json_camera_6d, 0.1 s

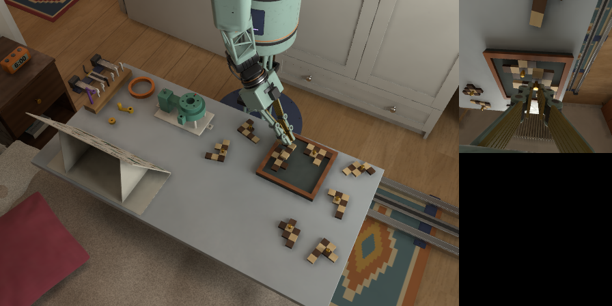R 203 -56 1555, 48 75 46, 60 -66 46, 11. Camera 1350, -1 -56 -83
{"arm": {"position": [0.203, -0.056, 1.555], "rotation": [-0.644, -0.052, 0.763, 0.596, -0.659, 0.458], "gripper": 0.011}}

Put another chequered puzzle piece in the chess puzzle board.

{"arm": {"position": [0.211, -0.048, 1.574], "rotation": [-0.671, -0.019, 0.741, 0.537, -0.702, 0.468], "gripper": 0.000}}
